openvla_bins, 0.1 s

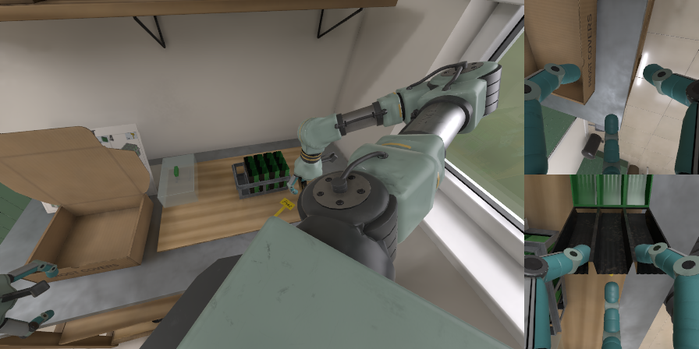R 149 48 686, 4 67 74, -16 73 -66, 50, tips 0 -32 146, 29 18 146, -28 16 146. L -475 257 401, -16 43 89, 72 67 -19, 75, tips 0 46 147, 39 -23 147, -39 -23 147. Base. Head -57 48. Camera 687, 0 -67 -74

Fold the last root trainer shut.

133 127 130 124 122 136 85 128 128 128 128 128 128 128 128 128 128 128 128 128 128 128 135 128 128 128 128 128 128 128 128 128 128 128 128 128 128
